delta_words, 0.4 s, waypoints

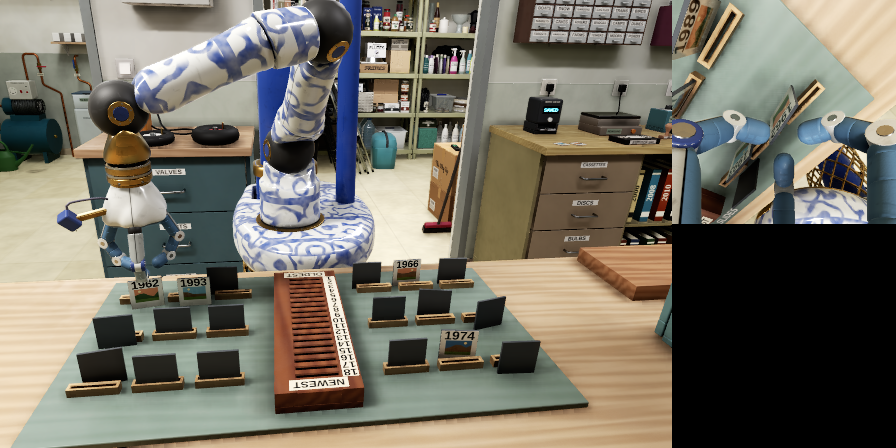R -292 342 638, -2 100 5, -30 -5 95, 26, tips 0 -21 132, 18 11 133, -18 10 133. Base. Camera 414, 1 37 93, 100 -2 0

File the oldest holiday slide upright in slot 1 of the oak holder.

R left 2 down 5 away 1 ccw 1 close 7t500505500i496497500m504498500 B500500500
